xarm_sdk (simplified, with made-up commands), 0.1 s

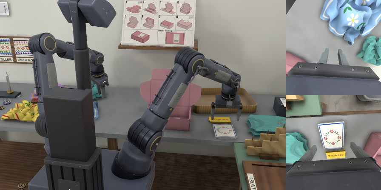R 428 -521 88, 20 2 -98, -13 99 -1, 110. L 478 129 137, 24 0 -97, 63 76 15, 30. Base. Camera -1016 -443 801, 90 21 -39, 22 -98 -1
right.set_servo_cartesian([427.7, -521.4, 87.8, -179.6, 11.8, -172.4])
right.set_gripper_position(850)
left.set_servo_cartesian([478.0, 129.0, 137.5, 171.1, 10.7, 139.0])
left.set_gripper_position(232)
base.move(0.0, 0.0, 0.0)

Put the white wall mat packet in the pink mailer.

right.set_servo_cartesian([428.7, -521.9, 80.8, -179.6, 11.8, -172.4])
left.set_servo_cartesian([478.0, 129.0, 137.4, 171.1, 10.7, 139.0])
base.move(0.1, -0.1, 0.0)
